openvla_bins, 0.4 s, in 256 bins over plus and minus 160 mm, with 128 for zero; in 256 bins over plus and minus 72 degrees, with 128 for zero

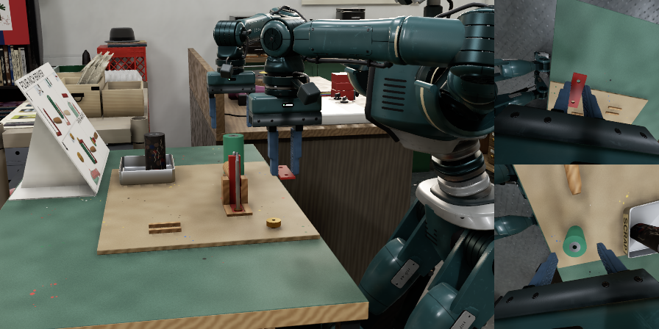R -37 -102 1474, 1 96 26, -99 5 -14, 75. L 61 4 1003, 1 97 26, -99 5 -14, 23. Base. Camera 427, -1 -97 -26

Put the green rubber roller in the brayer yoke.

131 160 136 128 128 128 157 128 128 128 128 128 128 27 128 128 128
